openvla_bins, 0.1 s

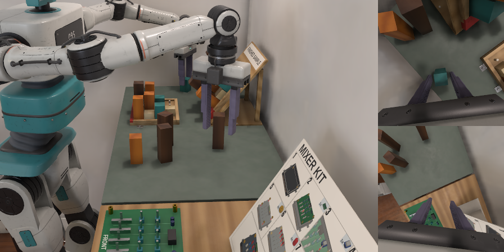R 75 0 1070, -1 91 42, 87 21 -44, 58. L -15 -205 1948, 0 91 42, -45 37 -81, 58. Camera 675, 1 -91 -42

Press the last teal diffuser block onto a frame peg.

128 128 128 128 128 128 116 128 128 128 128 128 128 36
